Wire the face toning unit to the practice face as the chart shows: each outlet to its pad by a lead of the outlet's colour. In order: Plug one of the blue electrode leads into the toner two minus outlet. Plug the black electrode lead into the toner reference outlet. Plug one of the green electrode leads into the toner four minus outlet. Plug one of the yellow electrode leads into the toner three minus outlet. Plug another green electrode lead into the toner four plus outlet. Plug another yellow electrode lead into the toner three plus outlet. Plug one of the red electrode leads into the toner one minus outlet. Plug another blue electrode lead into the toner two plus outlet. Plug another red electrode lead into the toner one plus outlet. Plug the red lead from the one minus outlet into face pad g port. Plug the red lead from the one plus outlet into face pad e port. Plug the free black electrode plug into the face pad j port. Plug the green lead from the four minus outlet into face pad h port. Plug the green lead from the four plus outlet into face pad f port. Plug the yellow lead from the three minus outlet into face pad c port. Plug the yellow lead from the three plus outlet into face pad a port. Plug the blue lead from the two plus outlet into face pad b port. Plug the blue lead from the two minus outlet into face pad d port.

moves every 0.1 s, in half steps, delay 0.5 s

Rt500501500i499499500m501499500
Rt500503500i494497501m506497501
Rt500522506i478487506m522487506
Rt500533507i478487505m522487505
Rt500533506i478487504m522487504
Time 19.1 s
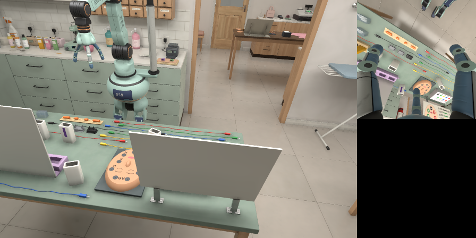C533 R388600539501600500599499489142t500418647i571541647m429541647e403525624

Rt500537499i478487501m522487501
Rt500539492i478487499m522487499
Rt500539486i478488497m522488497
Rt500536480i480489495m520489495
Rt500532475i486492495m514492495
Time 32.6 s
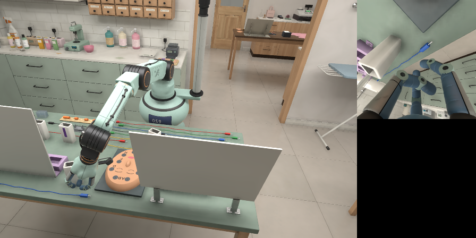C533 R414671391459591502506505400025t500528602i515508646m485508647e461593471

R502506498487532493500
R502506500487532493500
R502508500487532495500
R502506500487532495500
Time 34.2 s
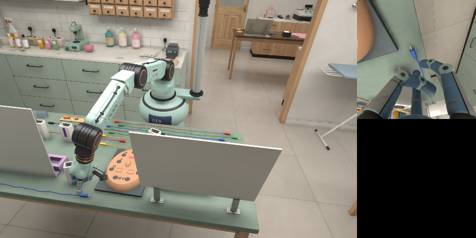C533 R416674391475597498420477445025t500528602i515508646m485508647e457591473

R494514501496510497500
R496508501
R498504500500500500500
hold
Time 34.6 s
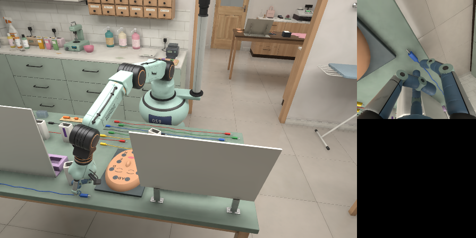C533 R415678391478598496408478468025t500528602i515508646m485508647e455593473

hold
hold
R497516504500506500500
R495532505500510500500
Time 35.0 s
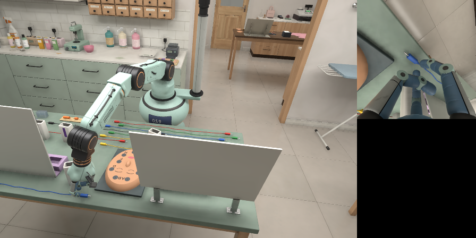C533 R414680391480598495405480477025t500528602i515508646m485508647e454594473

R495532503500508500500
R498520500
R500510500
Rm500501500
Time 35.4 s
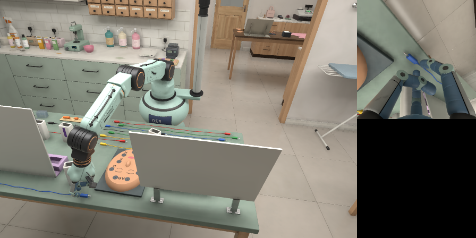C533 R414681391480598495405479477025t500528602i515508646m485508647e454594473

Ri500500501m499501501
Rm498501501
Ri491495500m508495500
Ri482489488m518490490
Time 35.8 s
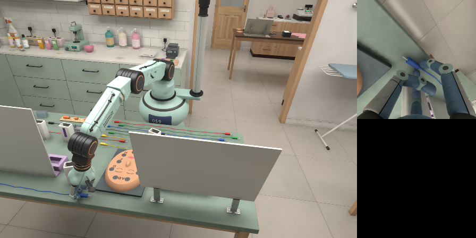C533 R413686392480598496404479482025t500528602i515508646m485508646e453598472

R500508500i483489488m517490490
Ri491494492m508494494
Ri492500496m505499498
Ri492501497m504500499
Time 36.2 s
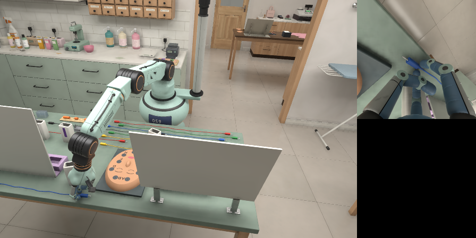C533 R413686392479598496404479482025t500528602i514509646m485509646e454598472

Ri493500497
Rt500500499m503500499
Rm502499499
Ri494500497
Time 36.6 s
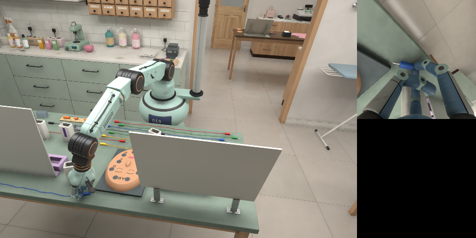C533 R413687392480598496404479482012t500528602i507500641m492501642e453598472

hold
hold
R502490500
R504476501
R508460500496500501500t500500501i495499497m504498498
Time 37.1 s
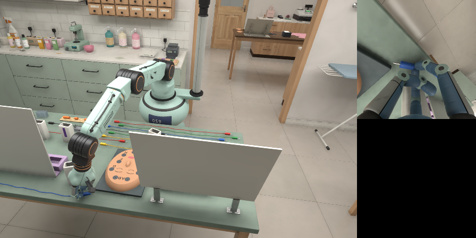C533 R413686392480598496404479482013t500528601i507500642m492502643e453598472

R512450500495498503500i496499497m504498498
R516430501493498505500t500500499
R518420502489498504500i496499498
R522414502487498505500
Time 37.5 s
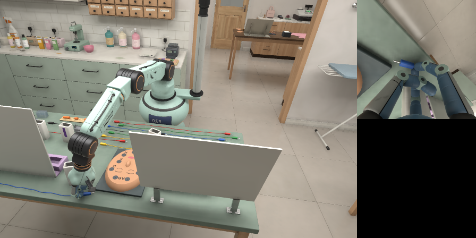C533 R413685392480598496404479482011t500528601i504501641m492501643e454598473

R522418502486498507500
R520432502489498506500t500500501
R514450501491498504500
R508474500t500500502
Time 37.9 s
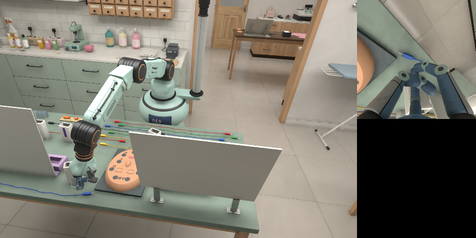C533 R416672392477597491405476482011t500528601i504500640m492500643e456586475

Rt500500501
hold
hold
Rt500500499
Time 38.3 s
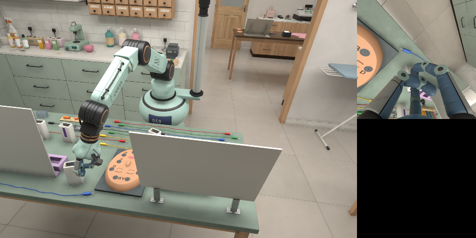C533 R421656392473595481406470483011t500528601i504500640m492500643e461569482

R502500500t500500498 B500499500
R506500501 B500497500
R510500500 B501495500
R512500500t500500501 B502493500
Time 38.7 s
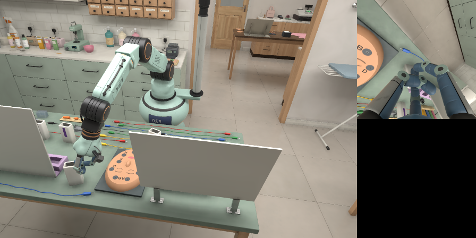C533 R421654392473594480406469483011t500528602i504500640m492500643e462566483

R516500501 B502491500
R520500502t500500502 B502490500
R524500503 B502488500
R526500503 B503487500
R528500502 B503486500
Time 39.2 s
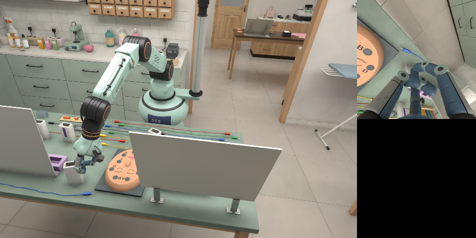C533 R421654392473594480406469483011t500528600i504500640m492500643e461566483

R530500502t500500499 B503485500
R530500502t500500498 B503485500
R530500502 B503485500
R534502503 B504484500
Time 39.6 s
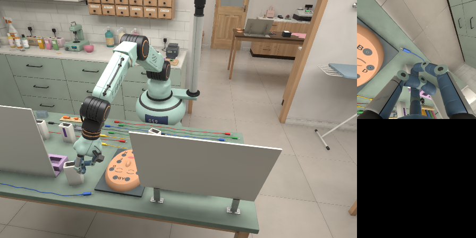C533 R421654392473594480406469483011t500528603i504500640m492500643e459564483

R532500504t500500501 B504484500
R528500502 B503485500
R528500502 B503486500
R528500504t500500501 B503487500
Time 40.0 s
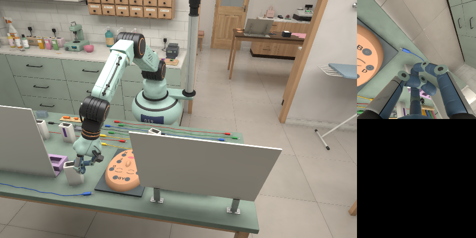C533 R421654392473594480406469483011t500528601i504500640m492500643e455562483

R524500503 B502489500
R522500502 B502490500
R518500502t500500499 B502491500
R514500501t500500498 B502493500
